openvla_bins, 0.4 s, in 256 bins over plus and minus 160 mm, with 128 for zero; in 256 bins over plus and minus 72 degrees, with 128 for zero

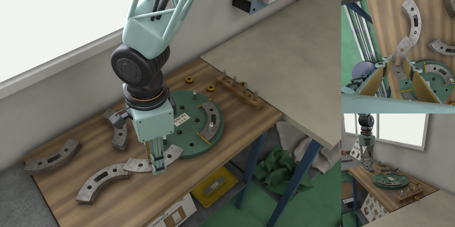R -42 125 780, 4 68 73, -34 -68 65, 41. Base. Camera 1585, -5 -67 -74

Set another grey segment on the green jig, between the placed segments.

165 82 168 129 151 154 45 128 128 128
